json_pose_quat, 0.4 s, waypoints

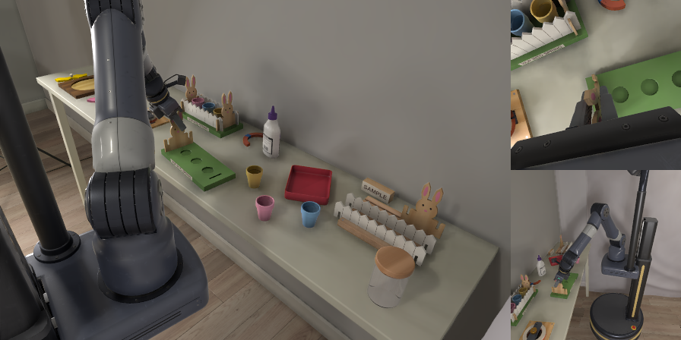R 387 474 936, 46 2 -89, 5 -100 1, 16. Base. Camera -64 -529 1501, 50 66 -56, 81 -59 2
{"arm": {"position": [0.387, 0.474, 0.936], "rotation": [0.002, -0.972, -0.027, -0.234], "gripper": 0.016}, "base": [0.000, 0.000, 0.000]}

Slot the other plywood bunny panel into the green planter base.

{"arm": {"position": [0.391, 0.463, 1.031], "rotation": [-0.001, -0.972, -0.015, -0.234], "gripper": 0.024}}
